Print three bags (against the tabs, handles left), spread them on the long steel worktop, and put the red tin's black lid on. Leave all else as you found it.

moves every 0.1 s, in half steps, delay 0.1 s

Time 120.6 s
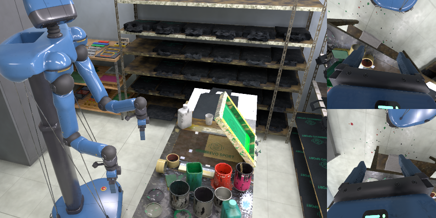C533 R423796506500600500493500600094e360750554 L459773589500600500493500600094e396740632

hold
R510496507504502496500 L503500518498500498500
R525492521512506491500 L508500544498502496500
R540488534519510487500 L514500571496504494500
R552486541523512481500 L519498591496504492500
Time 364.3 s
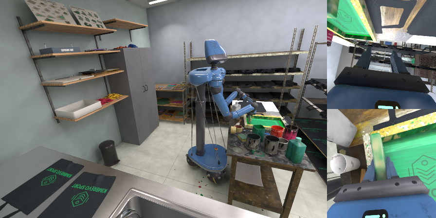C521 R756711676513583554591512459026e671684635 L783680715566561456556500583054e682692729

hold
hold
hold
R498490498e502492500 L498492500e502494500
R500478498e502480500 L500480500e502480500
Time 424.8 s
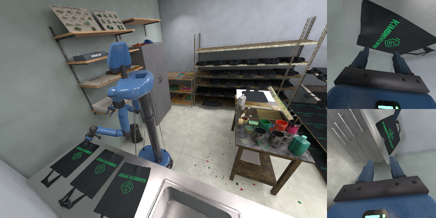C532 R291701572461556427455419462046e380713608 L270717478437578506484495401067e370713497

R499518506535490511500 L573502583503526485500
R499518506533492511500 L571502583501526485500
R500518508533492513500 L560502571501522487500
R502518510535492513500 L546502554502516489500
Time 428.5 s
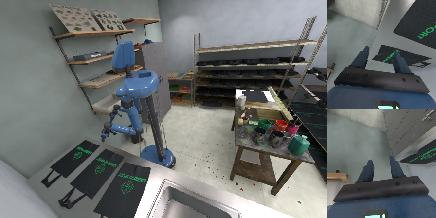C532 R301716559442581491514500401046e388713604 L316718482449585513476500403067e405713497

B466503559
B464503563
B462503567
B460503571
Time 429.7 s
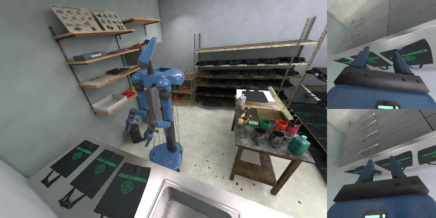C532 R373716504460581457573500432046e412713594 L433718454452585478542501409067e491713521

B454503581
B454503580
B455503579
B456503577
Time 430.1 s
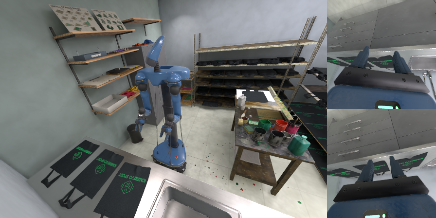C532 R406716498472581448588500452046e422713595 L477718464459585467564500423067e517713544

B458503574
B460503570
B462503567
B464503563
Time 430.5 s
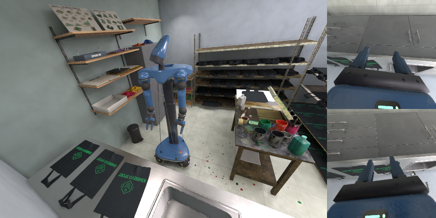C532 R437716500484581443596500474046e431713598 L514718483467585458579500439067e535713570

B467503559
B470503554
B472503550
B475503545
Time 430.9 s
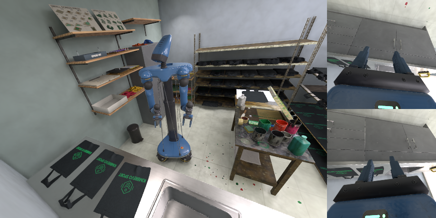C532 R460716506495581441600500491046e437713601 L539718503475585453589500454067e544713593

B478503539
B481502532
B485502526
B489501521
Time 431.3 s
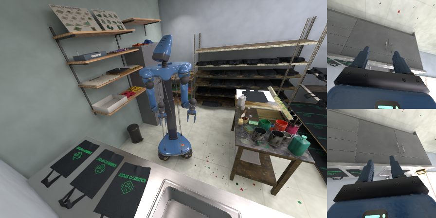C532 R475716513502581441600500503046e441713604 L553718518481585450594500465067e549713610

B492501515
B495501508
B499502503
B502505505
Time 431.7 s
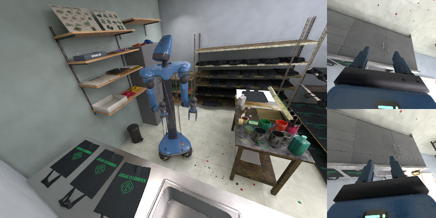C532 R479716515504581441600500507046e442713606 L557718524483585450595500469067e549713616

B505510511
B508517518
B510524524
B512530529
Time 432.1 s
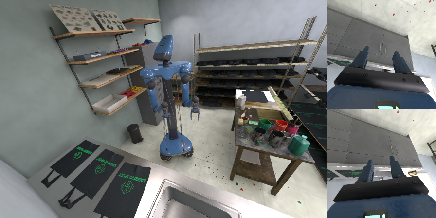C532 R489716512507581441599499511046e447713602 L566717524486585449596500473067e554713616

B514535535
B516541541
B518546546
B520549550
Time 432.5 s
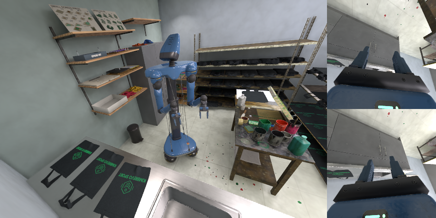C532 R520716507513581443598500522046e466713592 L596718528491585448599500484067e571713618

B521553554
B522557558
B523561561
B524563563
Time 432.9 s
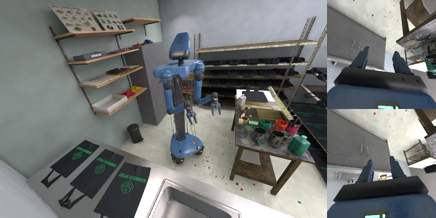C532 R566716505523581446592500539046e497713581 L637718539500585447600500501067e596713623

B524564565
B524565566
B525566566
B525566566
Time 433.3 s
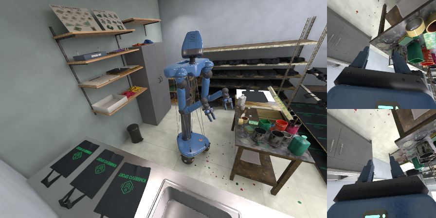C532 R619716514533581452583500556046e536713574 L682718562511585448598500521067e624713636

B524565566
B524564564
B524562562
B523559559
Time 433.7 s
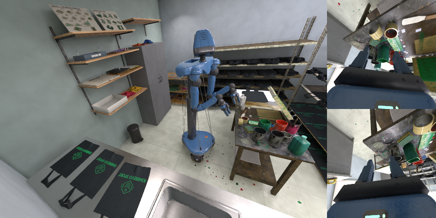C532 R669716534542581459569500572046e576713576 L721718593521585452591500540067e650713654

B521555556
B520551553
B519547549
B517543544
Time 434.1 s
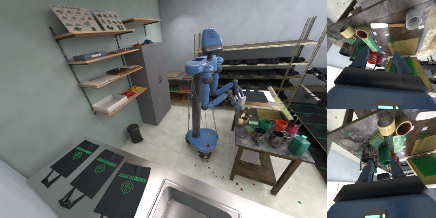C532 R708716558549581467556500583046e610713583 L749718625529585456583501556067e669713673

B515538538
B513532533
B512526527
B509520521
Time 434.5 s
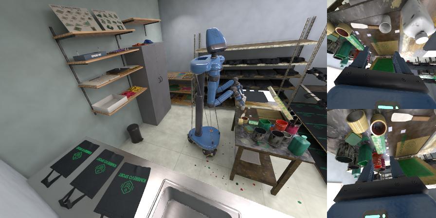C532 R731716578552581473546500589046e632713592 L764718649534585459576501565067e680713689

B506514514
B503508508
hold
hold
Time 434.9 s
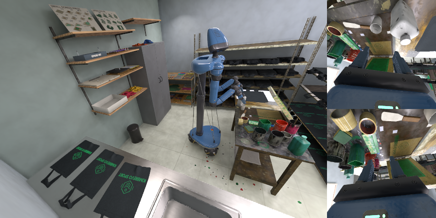C532 R738716585553581475543500590046e640713596 L769718657535585461574501568067e683713695

hold
hold
hold
hold
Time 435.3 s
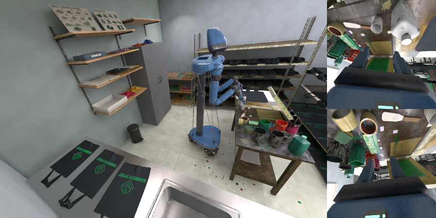C532 R737716584553581475543500590046e640713596 L768718656536585461574500568067e683713695

hold
hold
hold
hold
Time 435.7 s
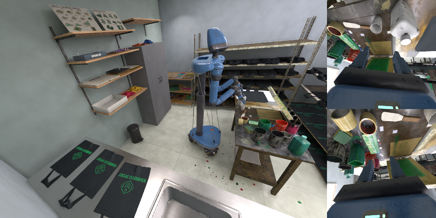C532 R738716584553581475543500590046e640713596 L768718657536585461574500568067e683713695

B503500500
B509500499
B517500498
B524500498
